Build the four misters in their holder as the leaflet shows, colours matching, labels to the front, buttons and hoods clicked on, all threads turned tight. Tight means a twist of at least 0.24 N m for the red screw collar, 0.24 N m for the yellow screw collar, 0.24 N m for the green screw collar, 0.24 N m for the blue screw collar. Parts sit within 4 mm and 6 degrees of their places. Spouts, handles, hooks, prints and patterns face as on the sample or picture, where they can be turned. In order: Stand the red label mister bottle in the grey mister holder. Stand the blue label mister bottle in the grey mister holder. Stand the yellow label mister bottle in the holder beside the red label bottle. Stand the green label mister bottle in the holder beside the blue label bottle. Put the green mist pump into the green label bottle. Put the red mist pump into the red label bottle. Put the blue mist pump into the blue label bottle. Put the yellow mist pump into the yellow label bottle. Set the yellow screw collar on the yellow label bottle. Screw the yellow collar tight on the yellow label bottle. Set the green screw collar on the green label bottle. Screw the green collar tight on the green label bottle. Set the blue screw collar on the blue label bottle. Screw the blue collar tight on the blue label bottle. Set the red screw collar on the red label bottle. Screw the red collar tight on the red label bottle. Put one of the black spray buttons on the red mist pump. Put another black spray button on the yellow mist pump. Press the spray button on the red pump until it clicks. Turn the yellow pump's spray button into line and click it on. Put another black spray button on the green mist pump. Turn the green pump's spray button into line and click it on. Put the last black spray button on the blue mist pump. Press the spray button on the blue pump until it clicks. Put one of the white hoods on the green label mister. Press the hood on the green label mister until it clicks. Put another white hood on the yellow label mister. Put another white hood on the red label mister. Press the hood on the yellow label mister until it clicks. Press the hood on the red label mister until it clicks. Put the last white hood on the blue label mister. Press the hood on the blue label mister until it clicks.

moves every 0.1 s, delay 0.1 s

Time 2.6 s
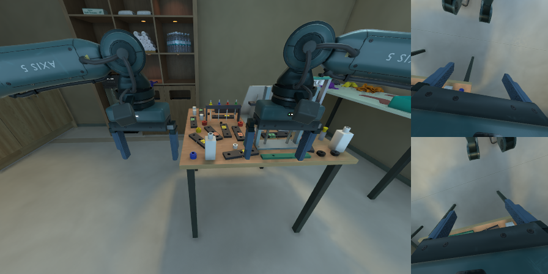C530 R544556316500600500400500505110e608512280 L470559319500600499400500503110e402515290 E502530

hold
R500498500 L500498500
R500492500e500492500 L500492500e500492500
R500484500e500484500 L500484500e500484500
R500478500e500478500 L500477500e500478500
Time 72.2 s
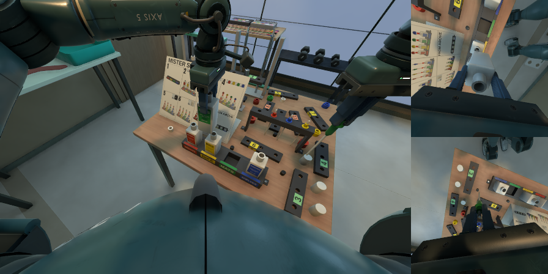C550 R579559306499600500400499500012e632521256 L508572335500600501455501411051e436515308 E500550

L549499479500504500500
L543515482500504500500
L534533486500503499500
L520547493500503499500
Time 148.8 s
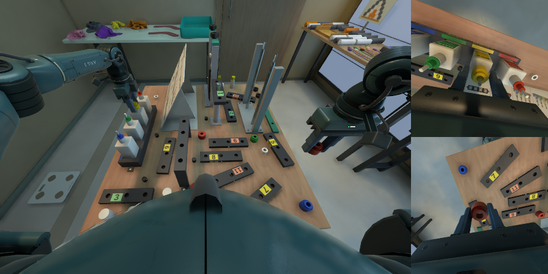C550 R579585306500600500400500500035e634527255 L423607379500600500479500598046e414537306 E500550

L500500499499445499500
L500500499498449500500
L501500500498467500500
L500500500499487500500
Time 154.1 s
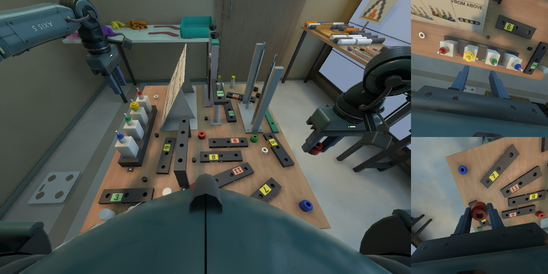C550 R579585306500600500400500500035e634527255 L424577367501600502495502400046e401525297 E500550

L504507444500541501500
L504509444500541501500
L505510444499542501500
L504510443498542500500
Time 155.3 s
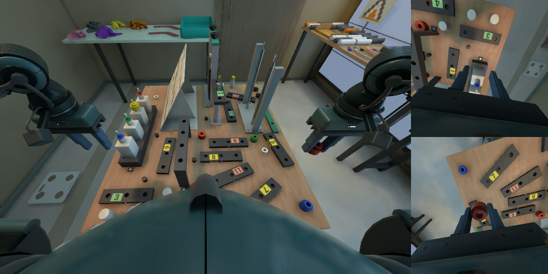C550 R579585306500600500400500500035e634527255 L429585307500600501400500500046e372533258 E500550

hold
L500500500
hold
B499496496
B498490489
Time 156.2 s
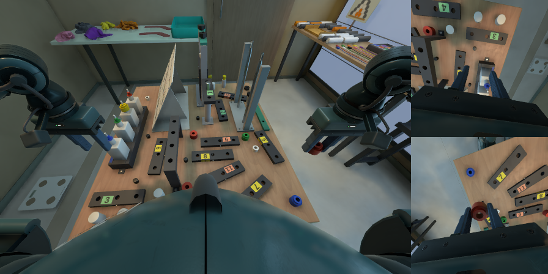C550 R579585305500600500400500500035e634527255 L429585306500600500400500501046e372533257 E500550

B493466464
B493466465
B494468467
B495472471
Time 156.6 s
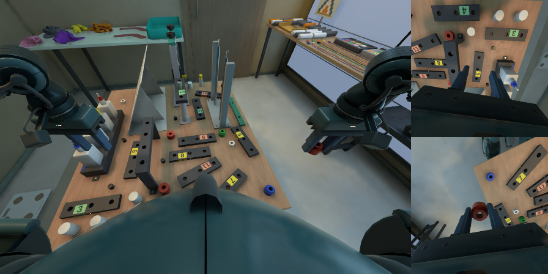C550 R579585305499600500400499500035e634527255 L429585306500600500400500501046e372533257 E500550

B496478476
B497484483
B498491491
hold
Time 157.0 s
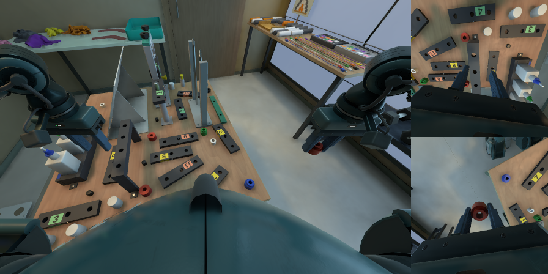C550 R579585306499600500400499500035e634527255 L429585306500600500400500501046e372533257 E500550

hold
hold
hold
hold
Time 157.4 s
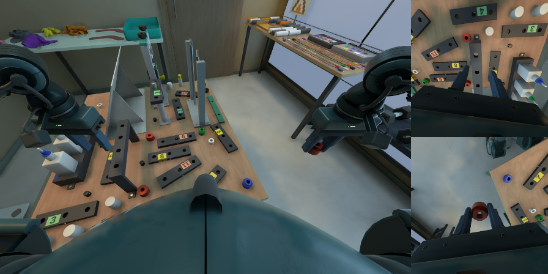C550 R579585306500600500400500500035e634527255 L429585306500600500400500501046e372533257 E500550

hold
hold
L504502503
L510506508501501500500
L520511517502504500500
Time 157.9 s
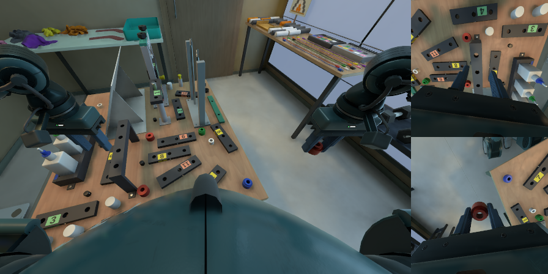C550 R579585306500600500400500500035e634527255 L429586307500600500400500501046e372533258 E500550

L528515525502505499500
L534519529502506499500
L537521531503506499500
L539522532503506499500
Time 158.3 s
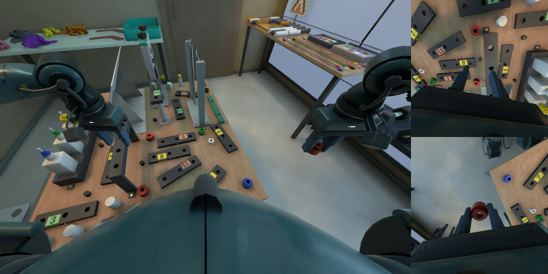C550 R579585306500600500400500500035e634527255 L440592316501600503400501508046e378532272 E500550

L539522533504506499500e531501541
L539521533504506499500
L538520533504506499500
L539521532503506499500
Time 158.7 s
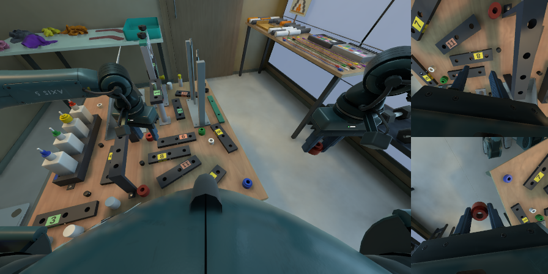C550 R579585306500600500400500500035e634527255 L456601329502600507401501516046e391533289 E500550

L539521532504507499500
L539521532504507499500
L539521533504506499500
L539522533504506499500
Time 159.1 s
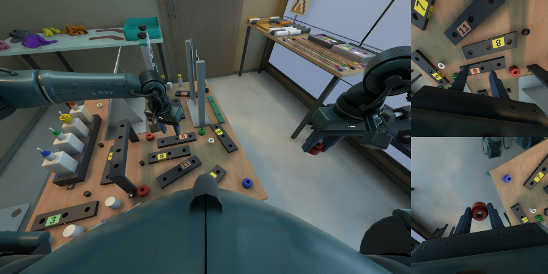C550 R579585306500600500400500500035e634527255 L472610343504599511403501526046e406538302 E500550

L538522533504506499500
L538521533503506499500
L538520533503506499500
L536519531504506499500
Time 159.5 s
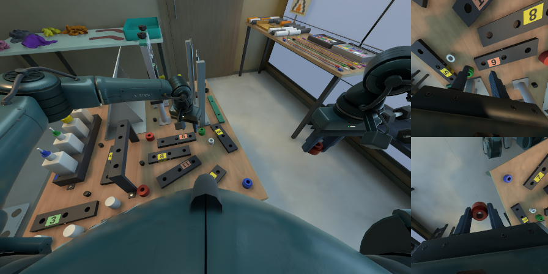C550 R579585306500600500400500500035e634527255 L488619356506599515406501534046e424545309 E500550

L532517527504506499500
L523512520
L514508513501502500500
hold
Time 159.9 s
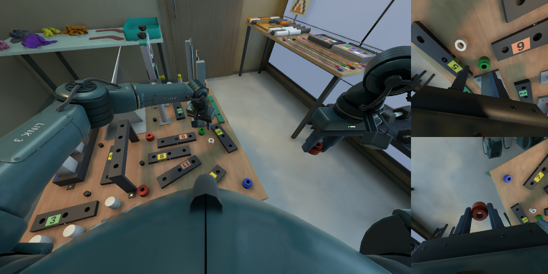C550 R579585306500600500400500500035e634527255 L502626367508598518409500541046e441551312 E500550

L501501502
hold
hold
L497502500
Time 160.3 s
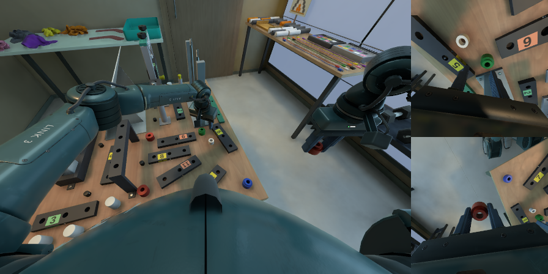C550 R579585306500600500400500500035e634527255 L503627369508598519409500542046e444552312 E500550

L494504500501500500500
L492508502
L492510503
L493513503
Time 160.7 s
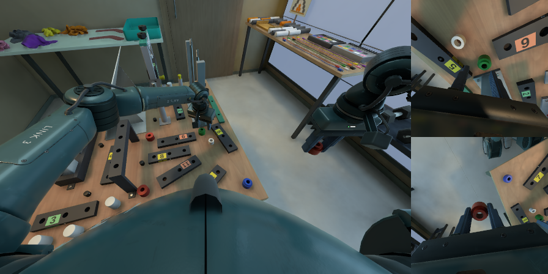C550 R579585306500600500400500500035e634527255 L501630369508598519409499542046e442553312 E500550

L494514502
L497515501
L498515501
L500513501
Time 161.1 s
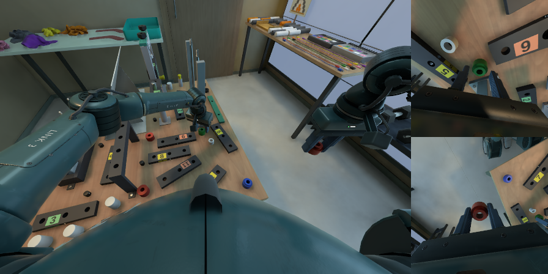C550 R579585306500600500400500500035e634527255 L499636370508598519409500542046e443556311 E500550

L500510501
L500506500
L500502500
hold
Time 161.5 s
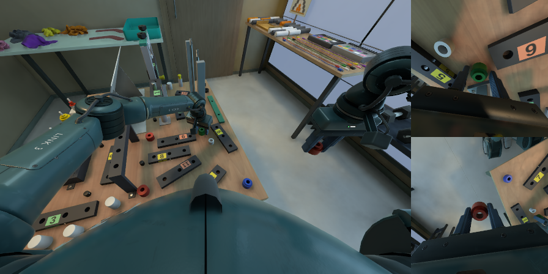C550 R579585306500600500400500500035e634527255 L499639370508598519409500542046e444559310 E500550

L500500500500500500460
L500500500500500500460
L500500500500500500460
L500499500500500500463
hold
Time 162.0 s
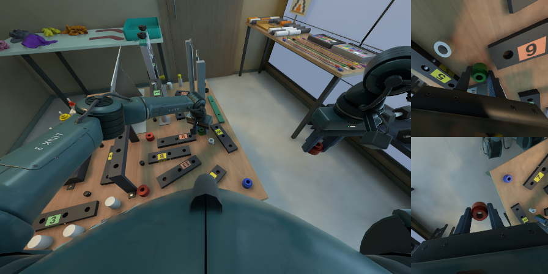C550 R579585306500600500400500500035e634527255 L499639370508598519409500542035e444559310 E500550

hold
L500500500
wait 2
L501494500
L502486499
L505475498
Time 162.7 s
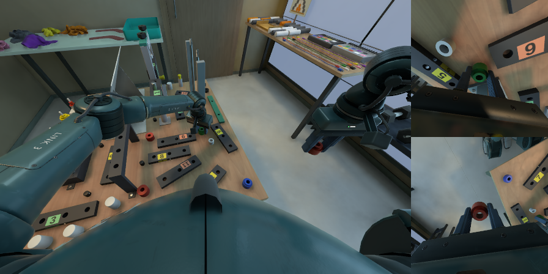C550 R579585306500600500400500500035e634527255 L499638370508598519409499542035e444558310 E500550

L508468496
L508460496
L505456495
L494455492500496500500
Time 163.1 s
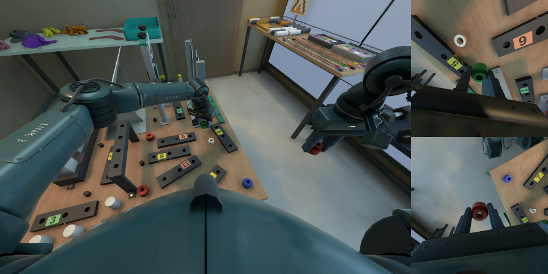C550 R579585306500600500400500500035e634527255 L502623369508598520409499542035e442551312 E500550

L483459489500492500500
L469470484500487500500e464476496
L462484480499484499500e459482491
L457491477499482499500
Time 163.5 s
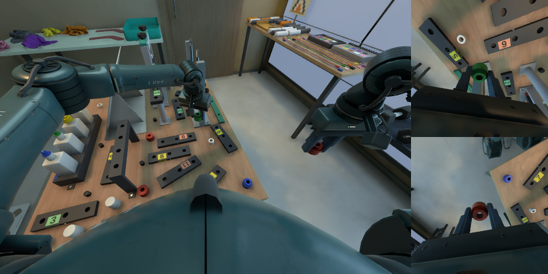C550 R579585306500600500400500500035e634528255 L493609363506598521404499529035e431541311 E500550

L457493476499481500500
L457493476500481501500
L457494476500481501500
L457494477500481500500
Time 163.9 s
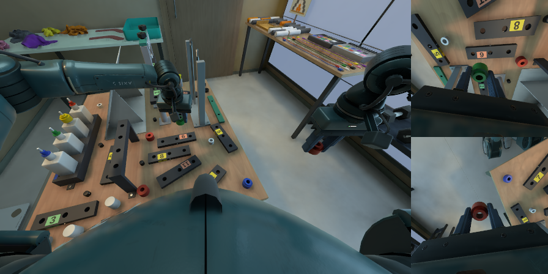C550 R579585306500600500400500500035e634527255 L475605353500598522400500502035e414535306 E500550

L458494477499481499500
L458494476499482500500
L458494476500482500500
L457493477500481501500
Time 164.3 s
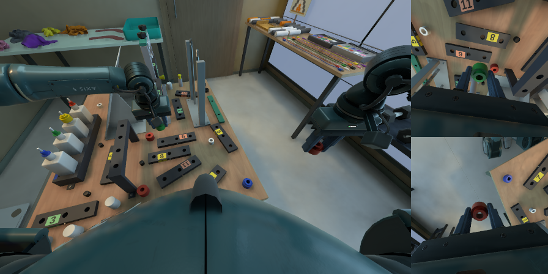C550 R579585306500600500400500500035e634527255 L455602342494598521404500472035e395533293 E500550

L457493479499481501500
L456493482499482500500e474496470
L455494486500482500500
L455494490500482500500
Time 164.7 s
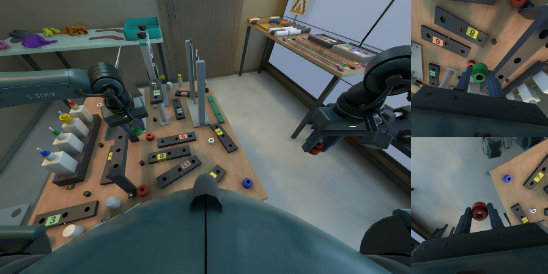C550 R579585306500600500400500500035e634527255 L439599335489598519413500450035e386532284 E500550

L455493493500482500500
L454492498500482500500
L452492501499481500500
L452493503499481500500
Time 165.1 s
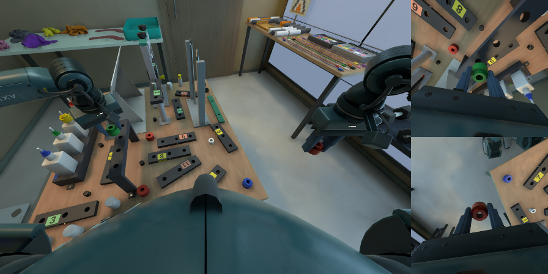C550 R579585306500600500400500500035e634527255 L420596333485598515429500429035e378533271 E500550

L452493503499481500500
L453493503500481500500
L452493503500482500500e495498487
L452494504500482500500
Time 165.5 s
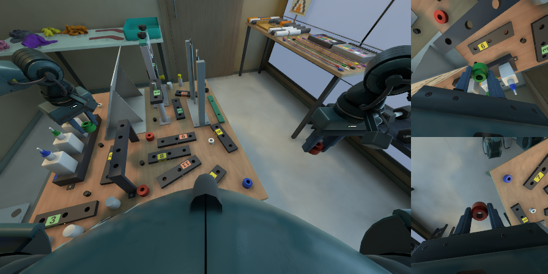C550 R579585306500600500400500500035e634527255 L400593334482598510452500412035e374534264 E500550

L453493504500482500500
L453493503500482501500
L452492503500482501500
L454493503500482500500
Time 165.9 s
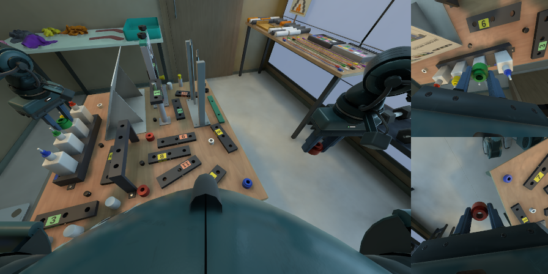C550 R579585306500600500400500500035e634527255 L380590336480598504476499403035e373534261 E500550

L458494502500483500500
L470496502500488501500
L481497502500492501500
L491498502
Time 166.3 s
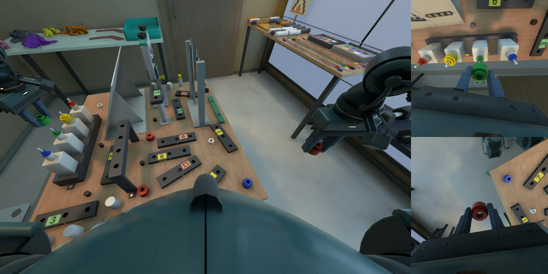C550 R579585306500600500400500500035e634527255 L364588337479598500498499400035e373534262 E500550

hold
L500500500
hold
L500501499
L501506499500500501500
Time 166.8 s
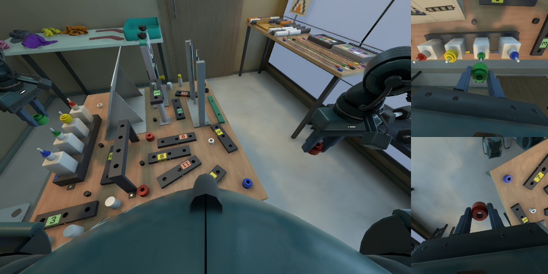C550 R579585306500600500400500500035e634527255 L363588337479598499500499400035e373534262 E500550

L501513498500500503500
L501521499500500504500
L501525500500500503500
L500524500500500502500
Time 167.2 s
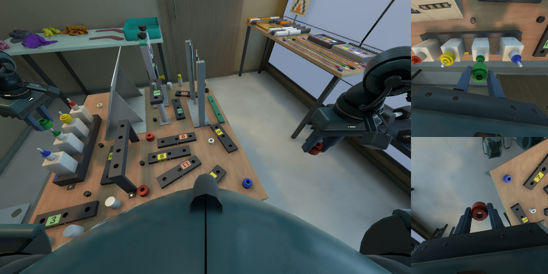C550 R579585306500600500400500500035e634527255 L363594336475597499500499400035e373535262 E500550

L500518500500500502500
L501512500501500503500
L503509500501497505500e501499502
L502507499502481503500e504496510
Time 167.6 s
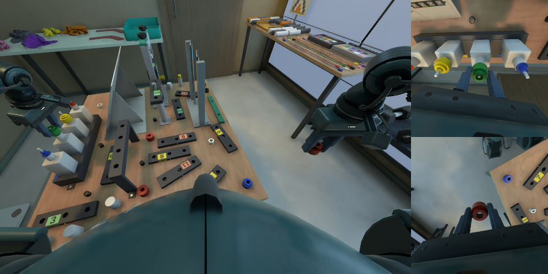C550 R579585306500600500400500500035e634527255 L363601336471596500500500400035e373537263 E500550

L502505500504463501500e506498515
L501503499504454500500
L500503498504453500500
L499503498505452499500
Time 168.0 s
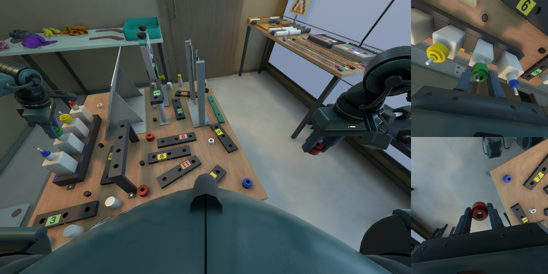C550 R579585306500600500400500500035e634527255 L364603336472595489549505413035e375536268 E500550

L500503499506452499500
L500504499505452499500
L501504500505452499500
L501502500505451499500
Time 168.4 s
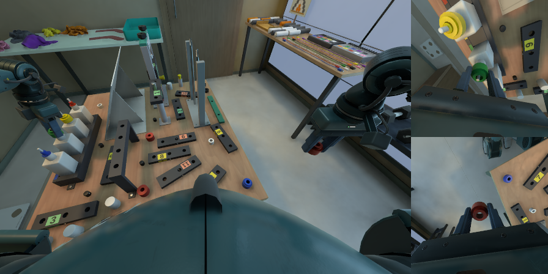C550 R579585306500600500400500500035e634527255 L364604336483597480593509466035e378538272 E500550

L501500500505452499500e502499502
L500501500505453500500
L500501500504456500500
L500501499502472496500
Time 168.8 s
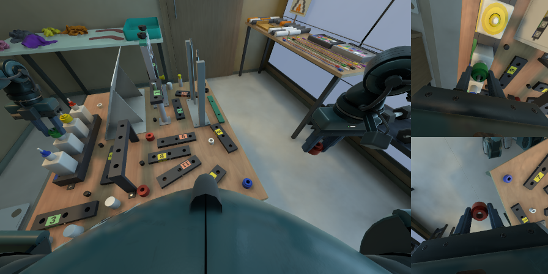C550 R579585306500600500400500500035e634527255 L364604336497598481594509534035e378538273 E500550

L501501500501489493500
L502503500500498493500
L502504501500500494500
L501503500
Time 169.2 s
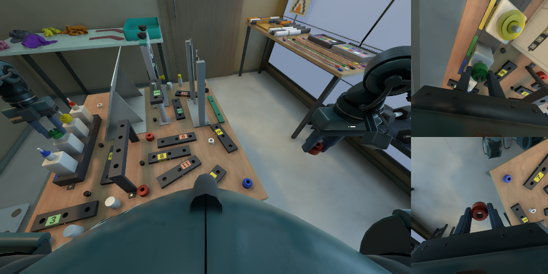C550 R579585306500600500400500500035e634527255 L365605336509598482587501550035e378539274 E500550

hold
hold
L501503501500500499511
hold
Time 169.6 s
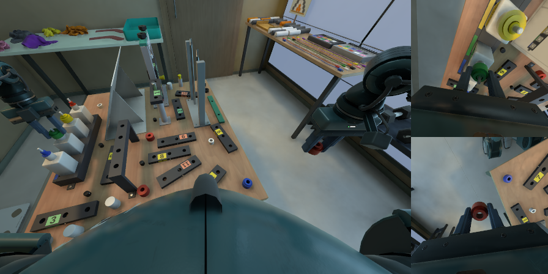C550 R579585306500600500400500500035e634527255 L364605336510598482587501550035e379540274 E500550

hold
hold
L500499500501500500500
L500500500503500502500
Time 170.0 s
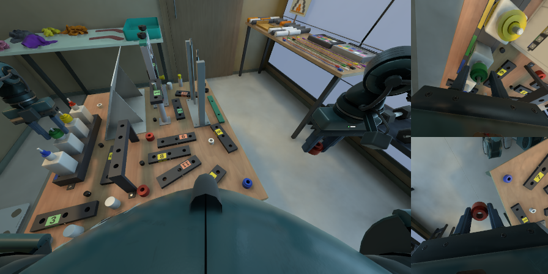C550 R579585306500600500400500500035e634527255 L365606336511598482586500550046e379540274 E500550

L499500500506500504500
L498499501509500505500
L499499502510500506500
L499499502509500505500
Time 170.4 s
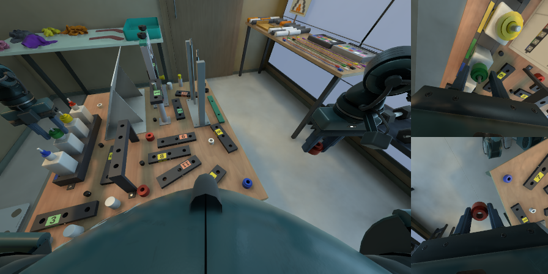C550 R579585306500600500400500500035e634527255 L364606336505600491587500550046e376539269 E500550

L499500502507497504500
L499500501504479502500
L500500500501459501500
L500500500500449500500
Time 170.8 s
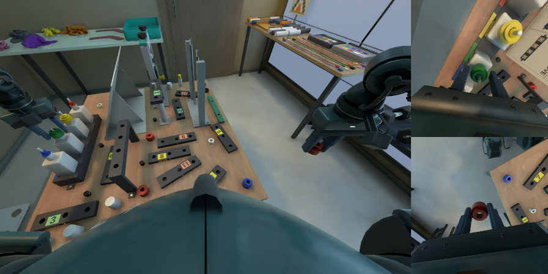C550 R579585306500600500400500500035e634527255 L364605337500600500575500566046e373539263 E500550

L500500500500447499500
Re500500500 L500500500500447499500e500497501
L500500500499447499500
L500500500499447499500
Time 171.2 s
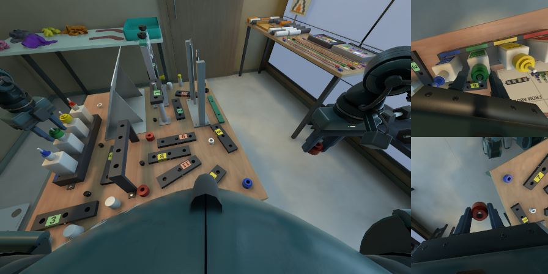C550 R579585306500600500400500500035e634527255 L364606337500600500509500600046e373539263 E500550

L500500500499447499500
L500500500500447500500
L500500500500446500500
L500500500500447499500
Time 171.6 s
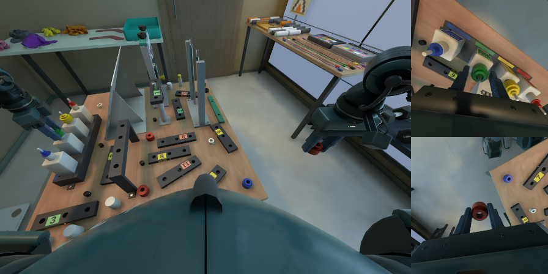C550 R579585306500600500400500500035e634527255 L364605337500600500437500578046e374539263 E500550

Re500501500 L500500500499450499500e500497501
L500500499499468500500
L500500500
hold
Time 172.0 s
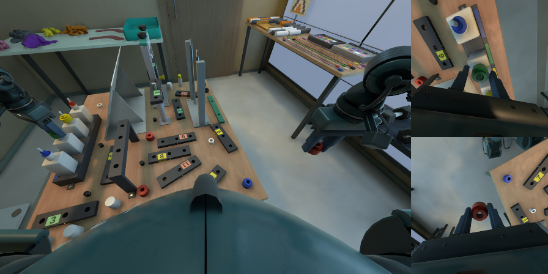C550 R579585306500600500400500500035e634528255 L364605337500600500405500531046e374538263 E500550

hold
L500500500500500500460
L499500499500504500460
L499500499500522500460
L500500500500542500464
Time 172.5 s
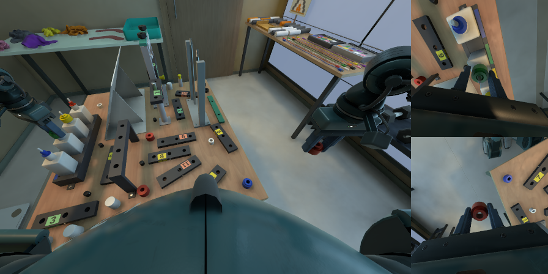C550 R579585306500600500400500500035e634528255 L364605336500600500406500533036e374538263 E500550

L500500500501553500500
L500500500501555500500
L500500500501555500500
L500501501500555501500
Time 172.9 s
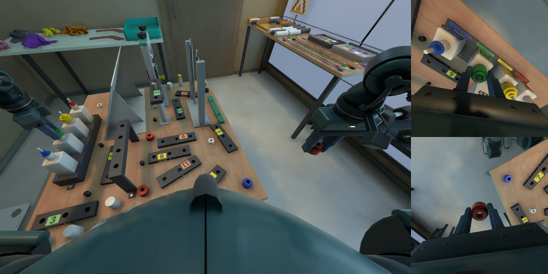C550 R579585306500600500400500500035e634528255 L364605336501600500447500585035e373539263 E500550

L500501501501556501500e501499501
L500500501501556501500
L500500500501556500500
L500500500501556500500
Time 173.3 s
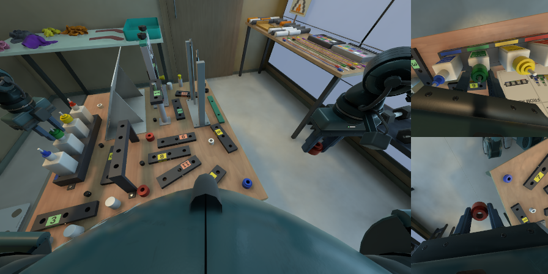C550 R579586306500600500400500500035e634528255 L364606336500600499524500597035e374539263 E500550

L500500500501555500500
L500500501501555501500
Re500501500 L500500501501555500500e500497500
L500500501501556500500
